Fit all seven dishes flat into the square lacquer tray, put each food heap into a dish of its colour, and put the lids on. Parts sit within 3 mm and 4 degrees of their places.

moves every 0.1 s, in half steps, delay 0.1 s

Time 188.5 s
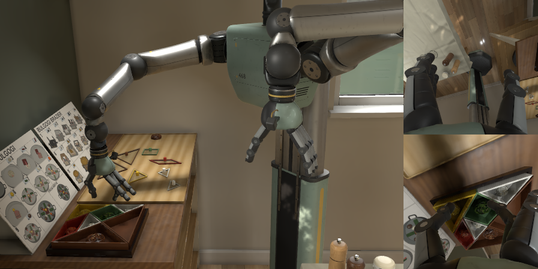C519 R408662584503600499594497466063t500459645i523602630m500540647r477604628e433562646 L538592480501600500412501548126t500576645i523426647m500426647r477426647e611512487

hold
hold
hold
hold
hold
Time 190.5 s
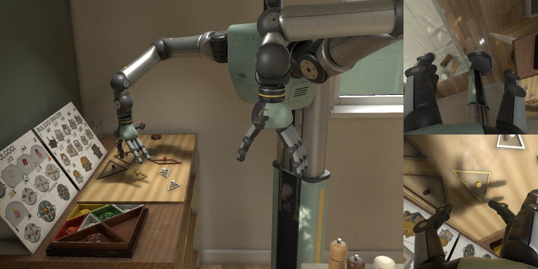C519 R417659668501600499573498432068t500456645i523602630m500542647r477603629e458554723 L535592481500600500414500550126t500576645i523426647m500426647r477426647e608512486

R516500629502522499500
R515500625502522499500
R515500625500522500500
R517498625500522500500e560486538 Le497500499
R518498629500522500500
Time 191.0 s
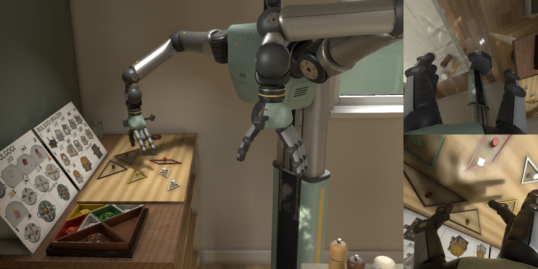C519 R420659700501600499558499419068t500456645i523602630m500542647r477603629e473548734 L535592481501600500414501550126t500576645i523426647m500426647r477426647e607512486

R516500629501522502500
R517500627503520501500
R515500627502520499500
R516500629502520499500e519498508
R516498629502518499500e513502507
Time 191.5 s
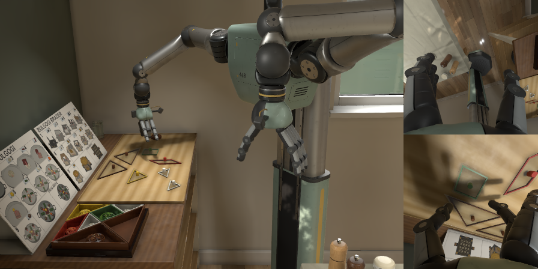C519 R425659740501600499539499408068t500456645i523602630m500542647r477603629e486545741 L535592481500600500414501550126t500576645i523426647m500426647r477426647e607512486

R517498627501516502500
R515500627501516502500
R515502627502514499500
R514506611502510499500
R511512595503510501500
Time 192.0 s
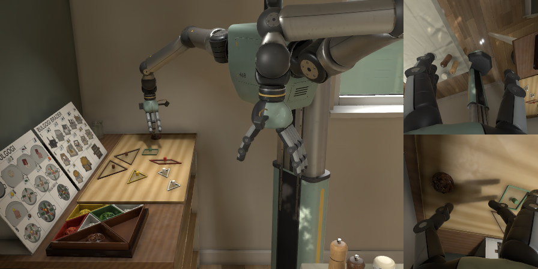C519 R429660774501600499525499403068t500456645i523602630m500542647r477603629e481547739 L535592481500600500414500550126t500576645i523426647m500426647r477426647e607512486

R508518573
R506522544503504501500
R507522521
R504516507
R503510501
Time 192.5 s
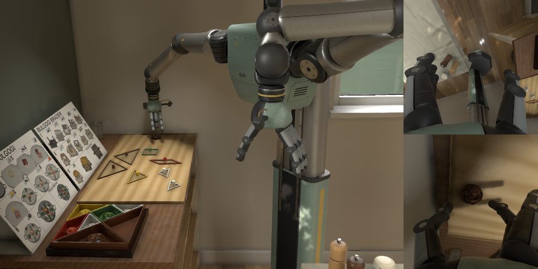C519 R431665788501600500520500402068t500456645i523602630m500542647r477603629e475552735 L535592481501600500414501550126t500576645i523426647m500426647r477426647e607512486

R504504499
hold
hold
hold
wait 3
R504496499
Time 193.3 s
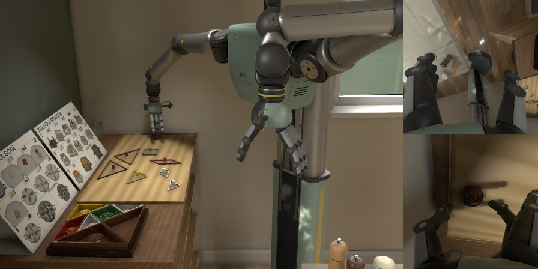C519 R431667788500600500520500402068t500456645i523602630m500542647r477603629e474553735 L535592481501600500414501550126t500576645i523426647m500426647r477426647e607512486

hold
R504498499
hold
R501504497
R499514492
R498524492499500503500
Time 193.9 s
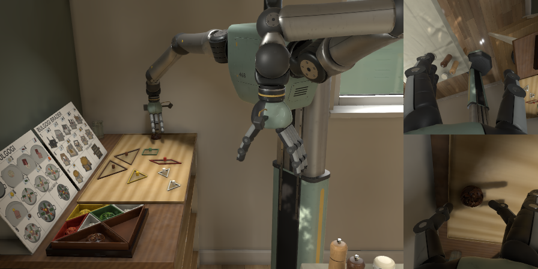C519 R431667788500600500520500402068t500456645i523602630m500542647r477603629e474553735 L535592481501600500414501550126t500576645i523426647m500426647r477426647e607512486

R499530496
R502528499
R506524498
R506514498
R503510497
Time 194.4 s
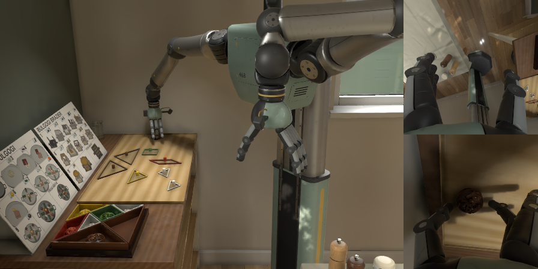C519 R431675787500600500520500402068t500456645i523602630m500542647r477603629e469557731 L535592481501600500414501550126t500576645i523426647m500426647r477426647e607512486

R502506499
R502502499
hold
hold
R504498499t500509500i500502497m500491500r500501499
hold
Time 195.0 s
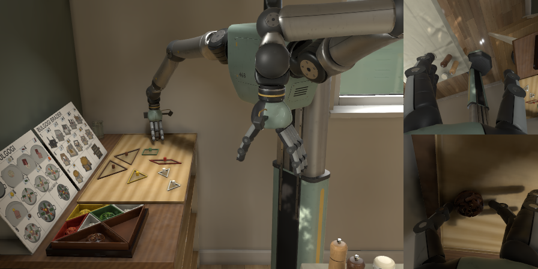C519 R431677787500600500520500402068t500457645i523602630m500542647r477603629e469560730 L535592481501600500414501550126t500576645i523426647m500426647r477426647e607512486

Ri500503497m500492500
Ri500505496
Rt500505500m500496500
Rt500507499i500502498m500494499
Rt500509499m500491499
